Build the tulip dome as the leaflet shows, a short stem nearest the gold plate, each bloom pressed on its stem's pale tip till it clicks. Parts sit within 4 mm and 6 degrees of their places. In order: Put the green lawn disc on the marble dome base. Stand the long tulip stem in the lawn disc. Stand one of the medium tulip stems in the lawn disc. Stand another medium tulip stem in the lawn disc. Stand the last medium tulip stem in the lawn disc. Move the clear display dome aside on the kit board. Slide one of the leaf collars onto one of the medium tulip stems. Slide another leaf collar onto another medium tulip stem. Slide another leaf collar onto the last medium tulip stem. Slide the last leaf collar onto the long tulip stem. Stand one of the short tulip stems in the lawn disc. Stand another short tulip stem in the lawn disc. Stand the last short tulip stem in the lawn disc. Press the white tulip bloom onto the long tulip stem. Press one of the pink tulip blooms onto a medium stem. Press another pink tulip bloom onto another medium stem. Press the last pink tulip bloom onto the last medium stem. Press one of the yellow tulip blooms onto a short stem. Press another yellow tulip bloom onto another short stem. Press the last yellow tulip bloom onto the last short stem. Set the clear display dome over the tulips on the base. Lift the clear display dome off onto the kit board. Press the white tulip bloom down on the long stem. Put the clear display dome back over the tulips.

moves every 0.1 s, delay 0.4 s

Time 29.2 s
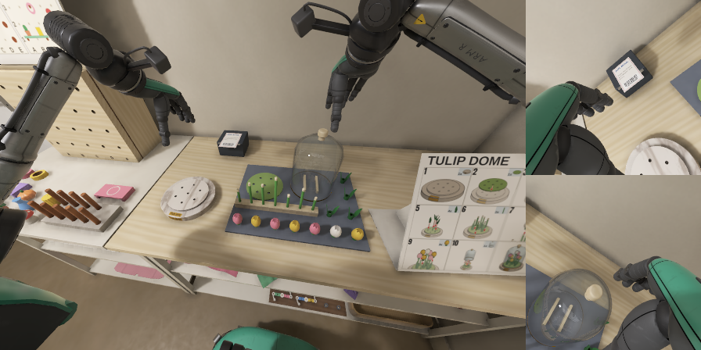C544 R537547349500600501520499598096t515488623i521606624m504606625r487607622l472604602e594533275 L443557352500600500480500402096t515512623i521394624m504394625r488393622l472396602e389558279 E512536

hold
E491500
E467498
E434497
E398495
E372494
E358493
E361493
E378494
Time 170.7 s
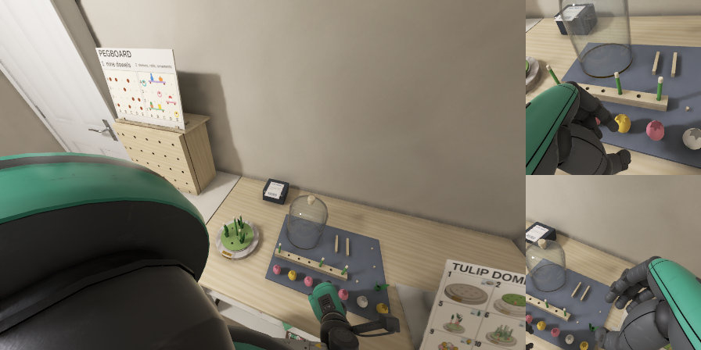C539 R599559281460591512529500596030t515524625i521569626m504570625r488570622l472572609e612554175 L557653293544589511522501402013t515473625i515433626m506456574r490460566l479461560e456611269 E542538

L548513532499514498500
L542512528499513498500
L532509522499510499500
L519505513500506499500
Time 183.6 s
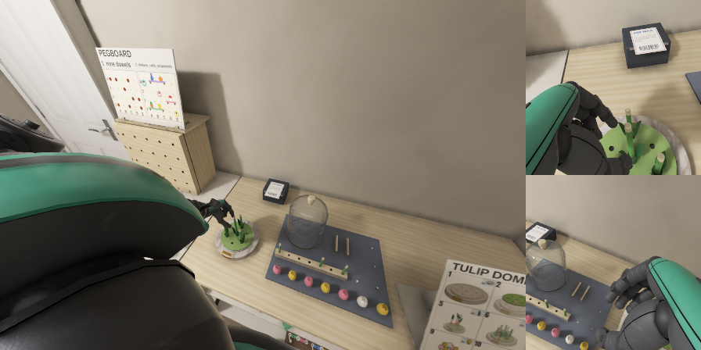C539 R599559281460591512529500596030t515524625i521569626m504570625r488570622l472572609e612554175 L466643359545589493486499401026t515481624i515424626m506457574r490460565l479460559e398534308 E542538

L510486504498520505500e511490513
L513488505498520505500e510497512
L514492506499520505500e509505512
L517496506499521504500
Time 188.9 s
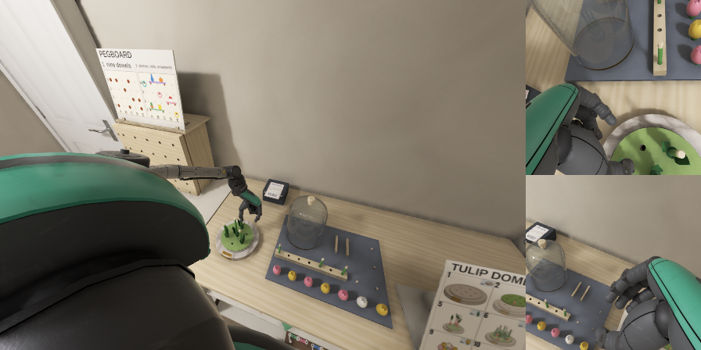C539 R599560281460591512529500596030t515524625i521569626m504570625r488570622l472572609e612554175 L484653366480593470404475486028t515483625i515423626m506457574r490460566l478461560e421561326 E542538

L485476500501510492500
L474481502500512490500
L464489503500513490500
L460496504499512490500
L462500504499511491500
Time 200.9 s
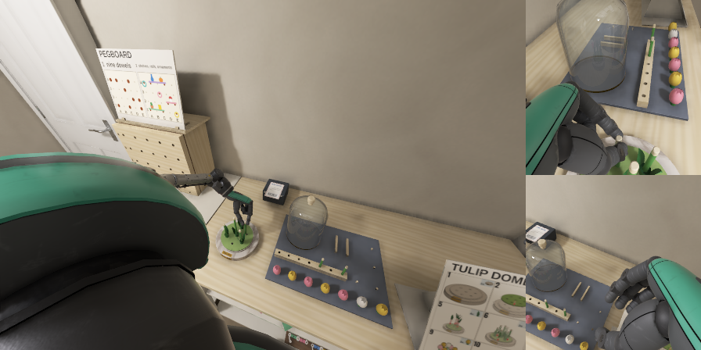C539 R599560281460591512529500596030t515524625i521569626m504570625r488570622l472572609e612554175 L481651361511581442402500481000t515464624i516446626m506455564r490458557l478459552e423568324 E542538

L500504500
L500500500t501493498i501509497m500500501
Lt501492497i502510496m501500500
Lm500500499l500499499
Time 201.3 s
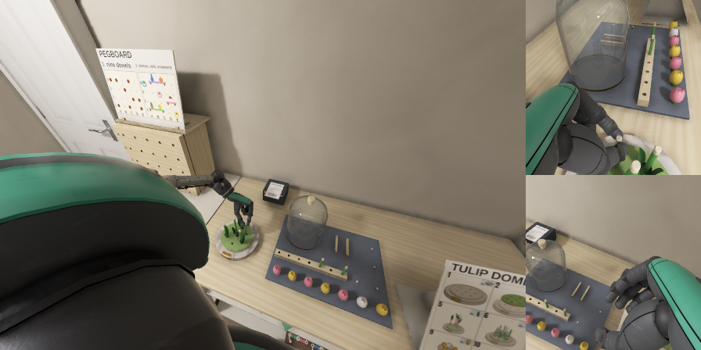C539 R599560281460591512529500596030t515524625i521569626m504570625r488570622l472572609e612554175 L481653361511581442402500481000t515464624i516446626m506455564r490458557l478459552e425569324 E542538

Lr499499499
Li501509497
hold
Lt500493498i501507497
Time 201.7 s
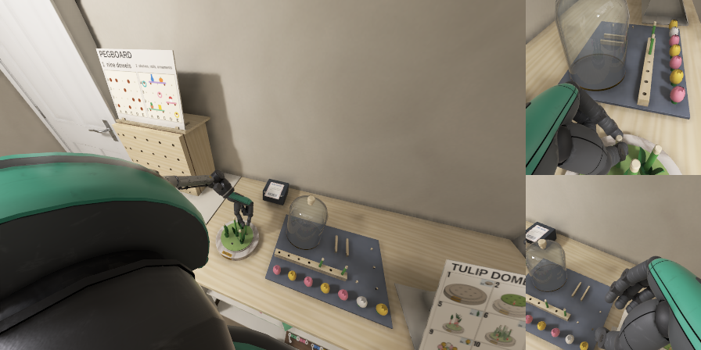C539 R599560281460591512529500596030t515524625i521569626m504570625r488570622l472572609e611554175 L481653361511581442402500481000t516464624i516446626m507455564r490458557l478459552e425569324 E542538

L500498500t500494499i501507498
L501497500m500500501r500500501l501501501
L502497500
L504500500
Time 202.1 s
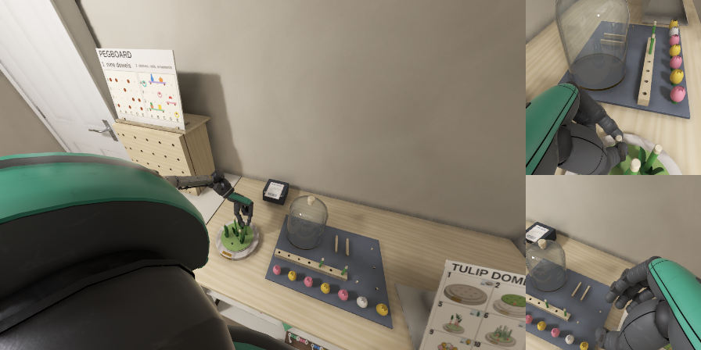C539 R599560281460591512529500596030t515524625i521569626m504570625r488570622l472572609e611554175 L481653361511581442402500481000t516464624i516446626m506455563r490457556l478458551e425569324 E542538

L503501500
L502503500
L500503500
L500504500
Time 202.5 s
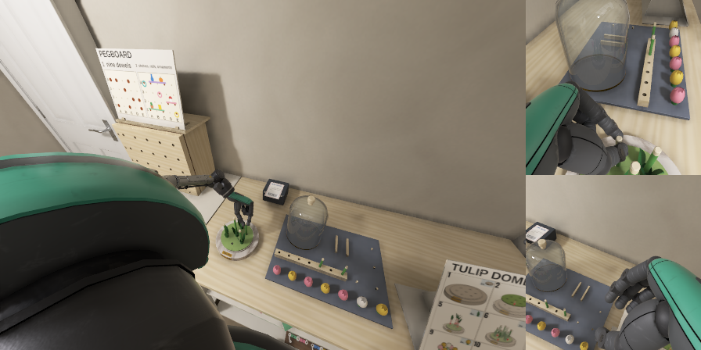C539 R599560281460591512529500596030t515524625i521569626m504570625r488570622l472572609e612554175 L482652361511581442402500481000t516465624i516446626m506455564r490457557l478459552e424569324 E542538

L500499500t500491497i501508497
Lr500500499
L499499500m500500499l500499499
hold
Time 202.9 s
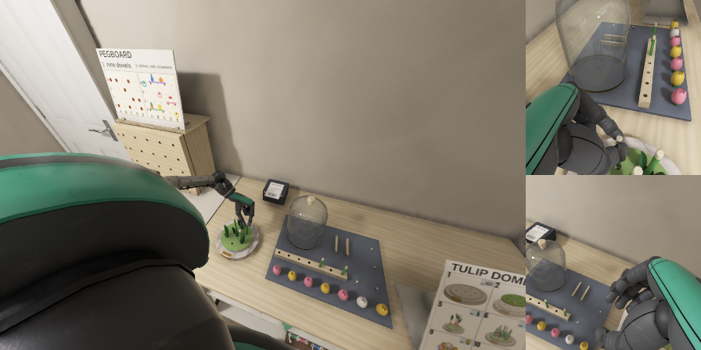C539 R599560281460591512529500596030t515524625i521569626m504570625r488570622l472572609e611554175 L483653361511581442402500481000t516465624i516446626m506455564r490457557l478459552e425570324 E542538

hold
hold
L500497499t501494498i501507497
L500495499m500500501l500501501
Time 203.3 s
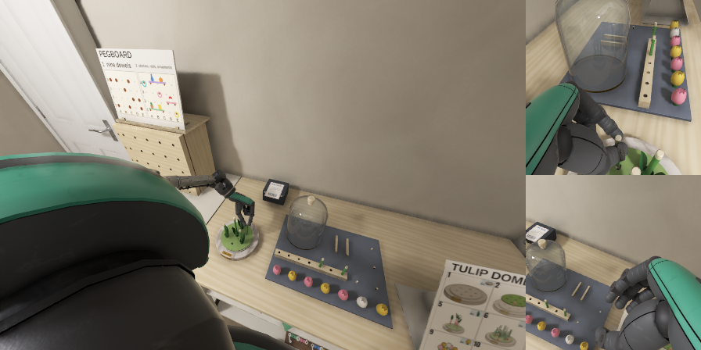C539 R599560281460591512529500596030t515524625i521569626m504570625r488570622l472572609e612554175 L483653361511581442402500481000t515464624i516446626m506455563r490457557l478458551e425569324 E542538

L500496500i501507498r500500501
hold
hold
hold
L498501499
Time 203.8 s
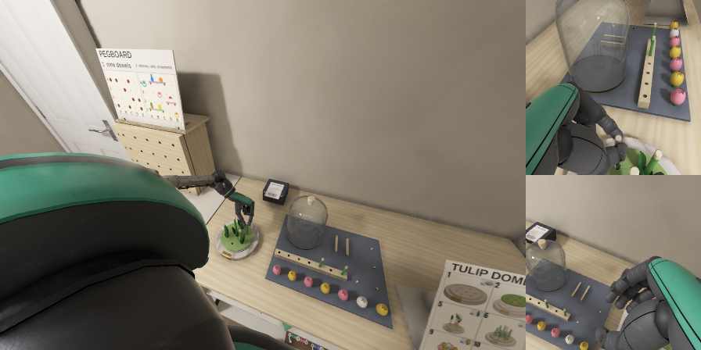C539 R599560281460591512529500596030t515524625i521569626m504570625r488570622l472572609e612554175 L483652361511581442402500481000t516464624i516446625m506455563r490457556l478458551e424569324 E542538

L498503499
L498503500
L500503500
L500503500
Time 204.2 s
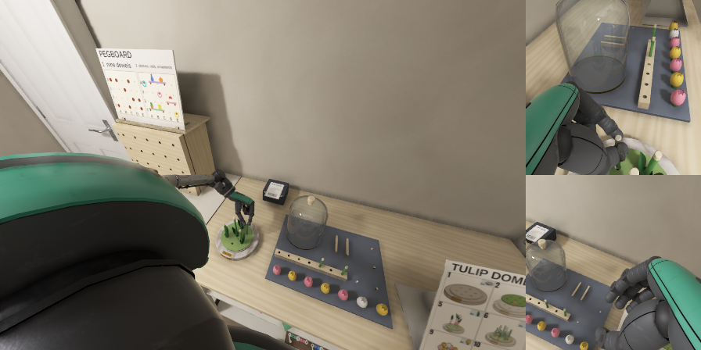C539 R599560281460591512529500596030t515524625i521569626m504570625r488570622l472572609e612554175 L483652361511581442402500481000t516464624i516446626m506455564r490457557l478459552e424569324 E542538

L500504500
L500503500
L500503500
L499503500
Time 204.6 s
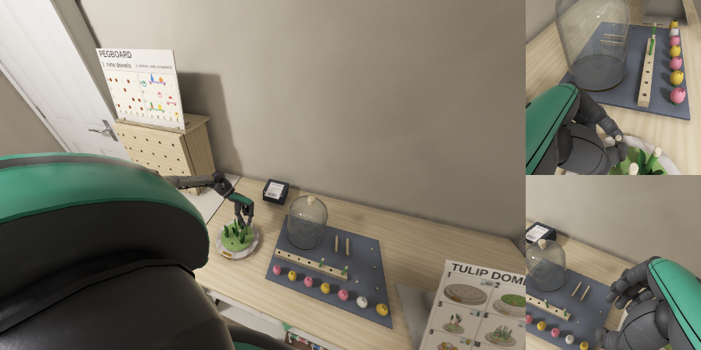C539 R599560281460591512529500596030t515524625i521569626m504570625r488570622l472572609e612554175 L482653361511581442402500481000t516464624i516446626m506455564r490457557l478459552e425570324 E542538

L498503500501500499500
L500500500500500500500t500493498i501508497l501500500
L500499500500500500500t500492497i502509496r500500499
Lm500500499l501499499
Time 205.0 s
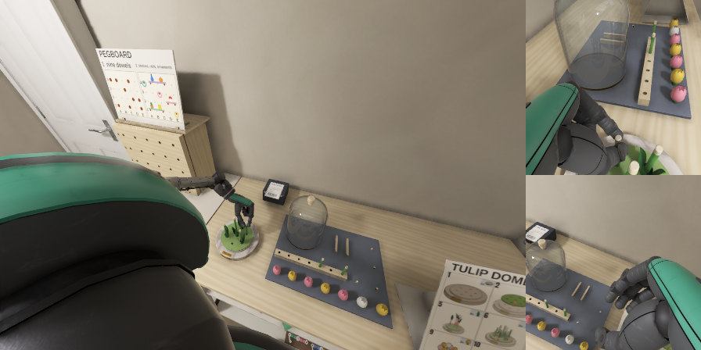C539 R599560281460591512529500596030t515524625i521569626m504570625r488570622l472572609e612554175 L482655361511581442402500481000t516464624i516446626m506455564r490457557l478459552e426570324 E542538

L500500500
Lt501491498
hold
Lt501493498i501507498
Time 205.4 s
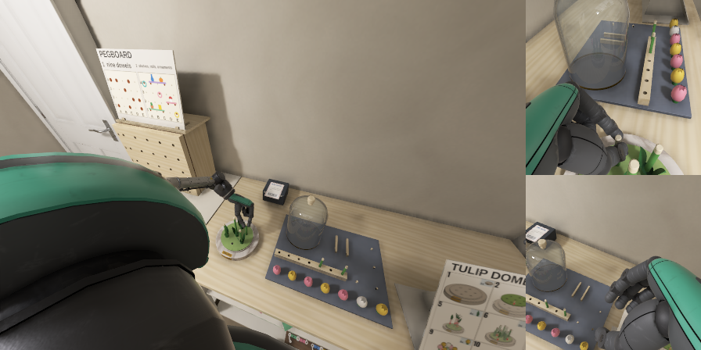C539 R599560281460591512529500596030t515524625i521569626m504570625r488570622l472572609e612554175 L482655361512581443402501481000t516464624i517446625m506455564r490457557l478459552e426570324 E542538

L500498500t500494498
L500496500i500507498m500500501l500500501
L500495500
L500495499
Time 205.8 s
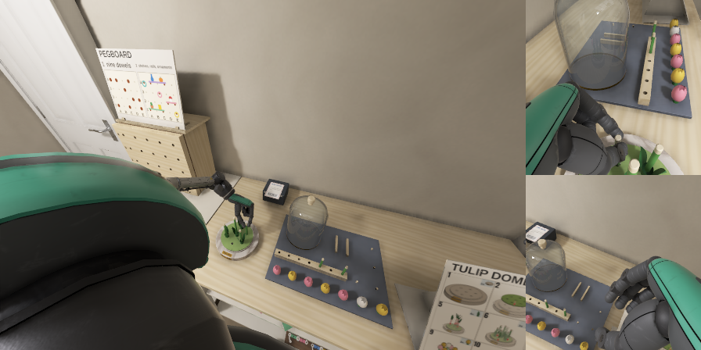C539 R599560281460591512529500596030t515524625i521569626m504570625r488570622l472572609e612554175 L482655361512581443402501481000t516464624i517446625m506455563r490457556l478458551e426570324 E542538

hold
L500500500
L500503500
L500504500
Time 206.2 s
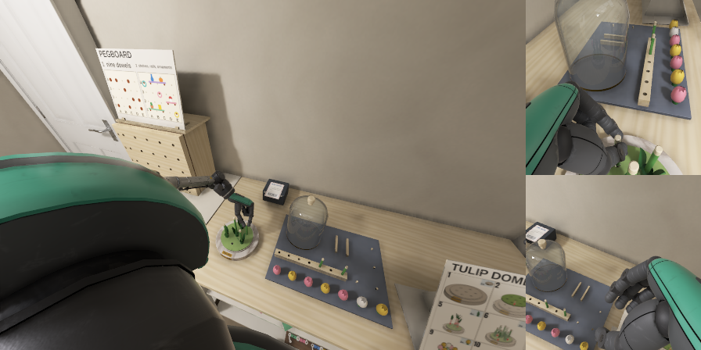C539 R599560281460591512529500596030t515524625i521569626m504570625r488570622l472572609e612554175 L482653361512581443402501481000t515464624i516446626m506455564r490457556l478458552e425569324 E542538

L500504500
L500503500
L500503500
L499503500501500499500
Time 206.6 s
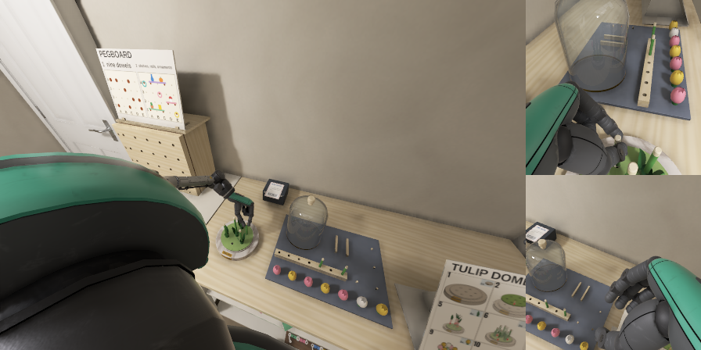C539 R599560281460591512529500596030t515524625i521569626m504570625r488570622l472572609e612554175 L482654361512581443402501481000t515464624i516446626m506455564r490457556l478458552e425570324 E542538

L499504499501500498500
L498504499502500498500
L498504499501500498500
L498504499501500498500
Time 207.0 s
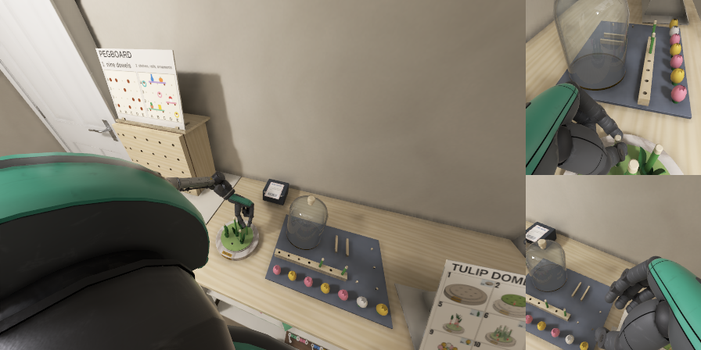C539 R599560281460591512529500596030t515524625i521569626m504570625r488570622l472572609e612554175 L482655361512581443402501481000t515464624i516446626m506455564r490457556l478458552e426571324 E542538

L500505499
L500505499
L500504500
hold
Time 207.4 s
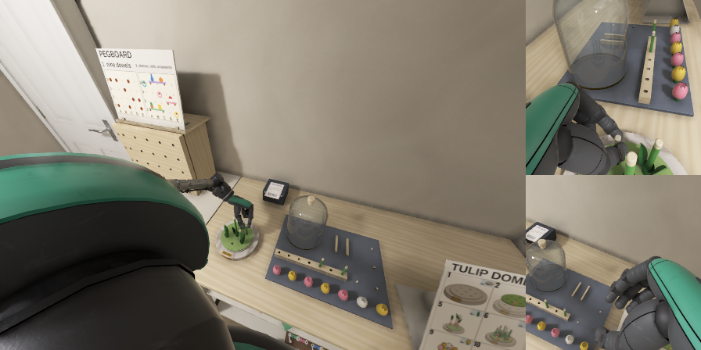C539 R599560281460591512529500596030t515524625i521569626m504570625r488570622l472572609e612554175 L481657361514582444402504481000t515464624i516446626m506455564r490457556l478458552e426572323 E542538

hold
hold
L500500500t501496499i501505498
L500501500t500499500i500501500
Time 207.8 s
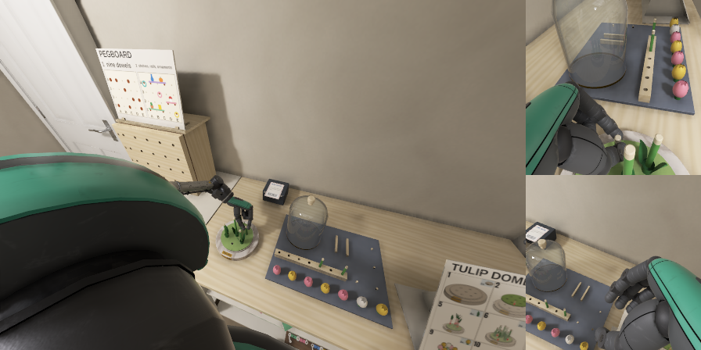C539 R599560281460591512529500596030t515524625i521569626m504570625r488570622l472572609e612554175 L481659360515582444402505481000t515464624i516446626m506455564r490457556l478458552e427573323 E542538

Lt500501500i500499500
Lt500501500i500498500
Lt500502500i500498500
Lt500503500i500497500
Lt500504500i499497500
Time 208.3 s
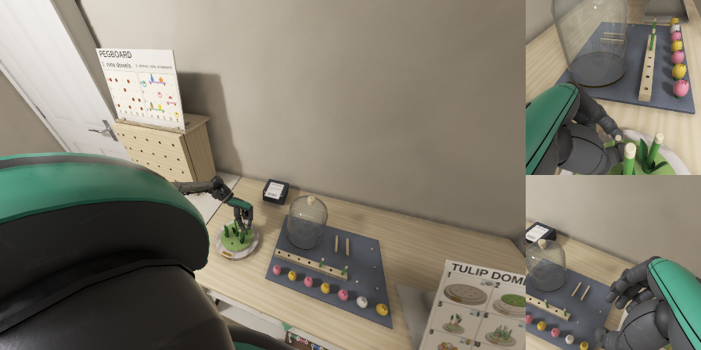C539 R599560281460591512529500596030t515524625i521569626m504570625r488570622l472572609e612554175 L481659360515582444402505481000t515465624i516445626m506455564r490457556l478458552e427573323 E542538

Lt500502500i499495499m500502503r500501504l500501501
Lm500500504l501502505
L501495499500498500500t500501500i499495500m500500505r500501503l500501503
L504486498500495500500m500500504r500503504l501503504
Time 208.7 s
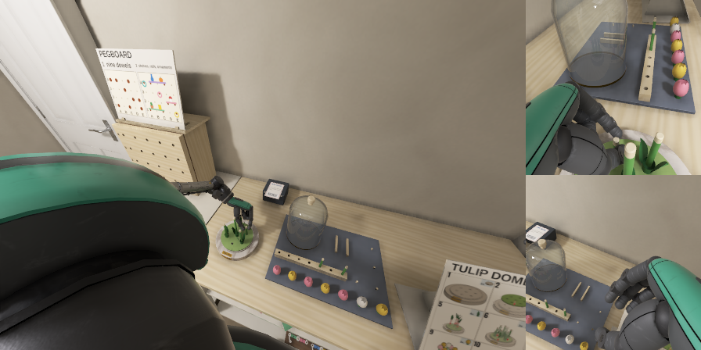C539 R599560281460591512529500596030t515524625i521569626m504570625r488570622l472572609e612554175 L481659360515582444402505481004t515468624i516442626m506455564r490457556l478458552e427573323 E542538

L509472495500491500500i500498500m500500502r500502504l501502503
L516459491500486500500m500500502
L522450486500482500500m500500502r500500502l500499503
L524447483499480500500r500500502l500499501
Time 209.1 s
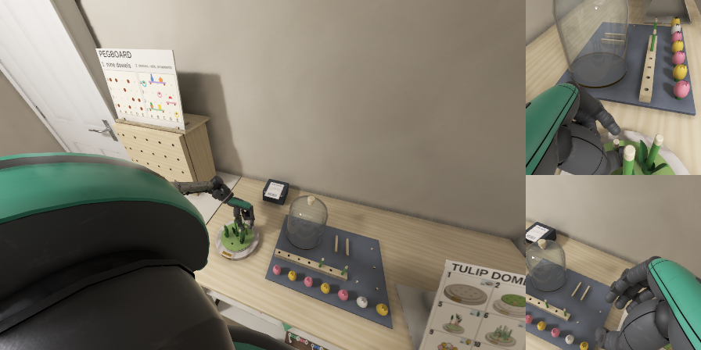C539 R599560281460591512529500596030t515524625i521569626m504570625r488570622l472572609e611554175 L482657360516582445402505479008t515469624i515437626m507456569r490459561l478460556e424571322 E542538

L525446482499480500500m500500502l500499501
L525447483499480500500m500500502r500499501
L525447483499480500500r500499501
L525448483499479499500m500500502
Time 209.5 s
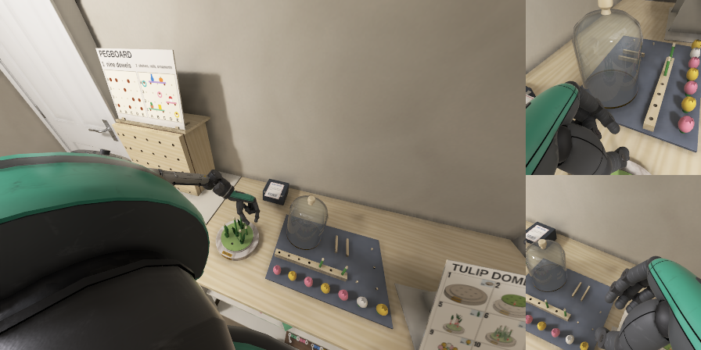C539 R599560281460591512529500596030t515524625i521569626m504570625r488570622l472572609e612554175 L490639356528582450410504457008t515470624i515436625m507456571r490461565l479461559e411552321 E542538

L525451482499479499500
L525456482499480499500
L526465481499480500500
L527476482500480500500
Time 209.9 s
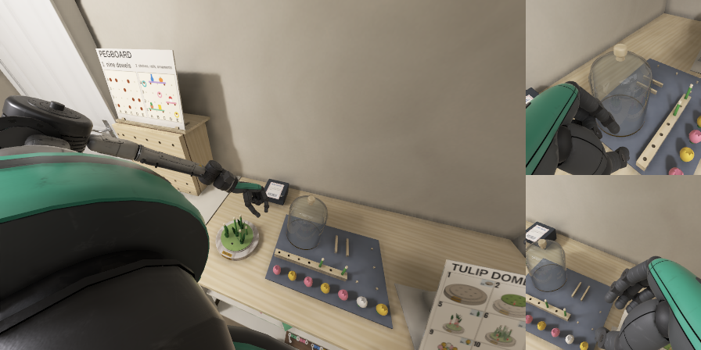C539 R599560281460591512529500596030t515524625i521569626m504570625r488570622l472572609e611554175 L500618349540582459425503433008t515470624i515436625m507456573r490460566l479461559e407528318 E542538

L527494482500481499500
L527512483500482499500
L524523484499484499500e503551520
L519525487499487500500e496566512
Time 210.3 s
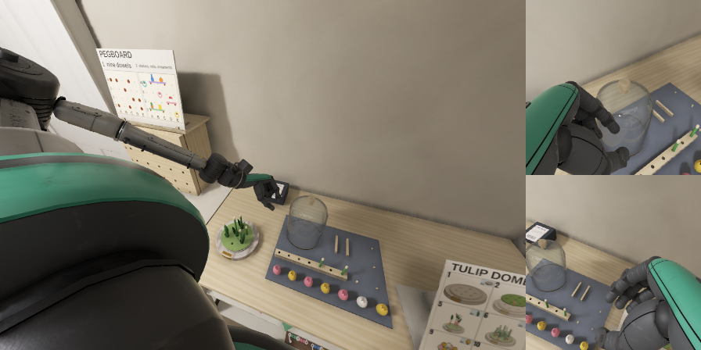C539 R599560281460591512529500596030t515524625i521569626m504570625r488570622l472572609e612554175 L510603343550582471447502415008t515470624i515436625m507456574r490460566l479461559e410513316 E542538

L514524492500489500500e487584496
L511524493500489500500
L514528490500488500500e495597473
L521535485500485500500e514599467
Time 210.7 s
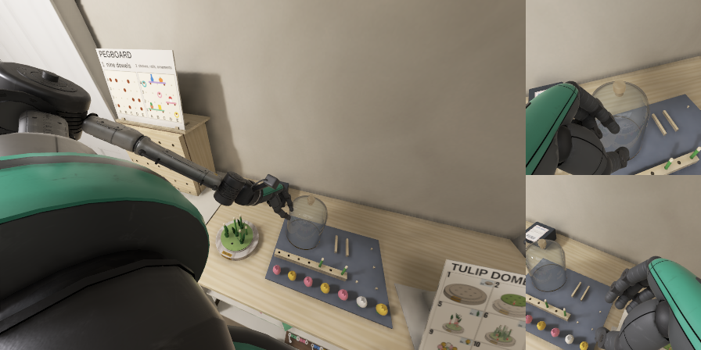C539 R599560281460591512529500596030t515524625i521569626m504570625r488570622l472572609e611554175 L520610337556581482467501406008t515470624i515436625m507456574r490460566l479461559e411530322 E542538

L529543481500483500500e530597462
L532548479499481499500e540588456
L532549479500481499500e545571457
L530546482500483499500
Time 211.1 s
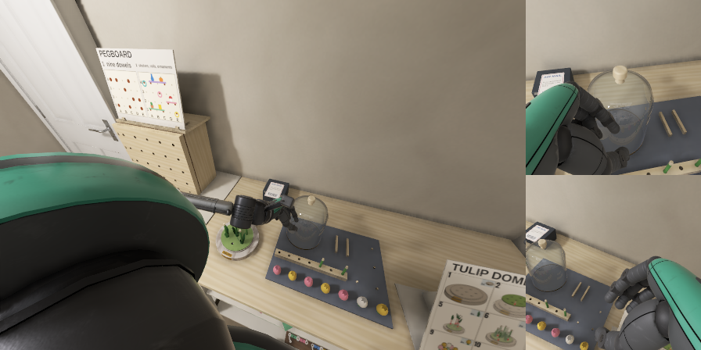C539 R599560281460591512529500596030t515524625i521569626m504570625r488570622l472572609e612554175 L526621334558581491483501401008t515470624i515436625m507456574r490460566l479461559e410568313 E542538

L528541487500487500500
L522532494
L516522499
L507511502
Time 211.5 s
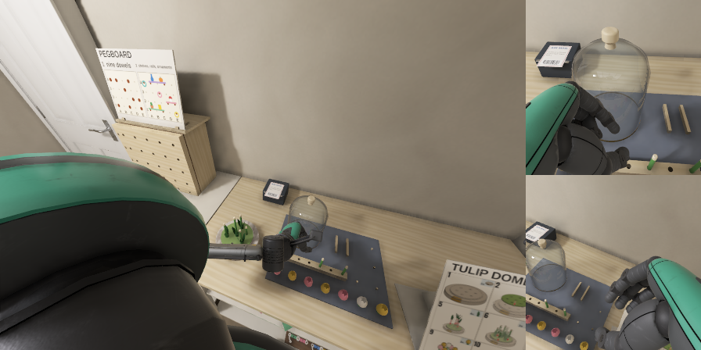C539 R599560281460591512529500596030t515524625i521569626m504570625r488570622l472572609e611554175 L538640327559581505508500400008t515470624i515436625m507456574r490460566l479461559e427597296 E542538

L502504501
hold
hold
L504505501
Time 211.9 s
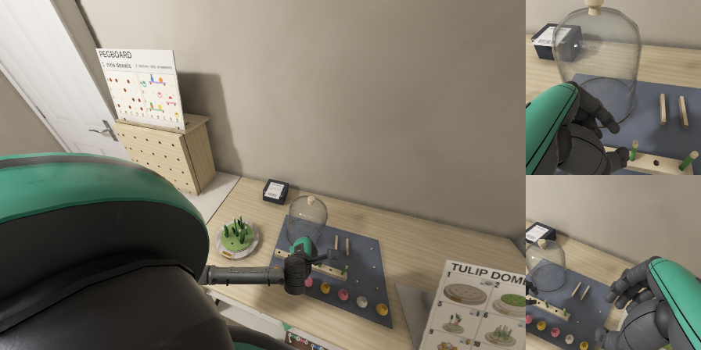C539 R599560281460591512529500596030t515524625i521569626m504570625r488570622l472572609e611554175 L546650325558581508514500401008t515470624i515436625m507456574r490460566l479461559e436603291 E542538

L508511503
L511516503
L511516503e514504500
L510515502e513503501
L508511502
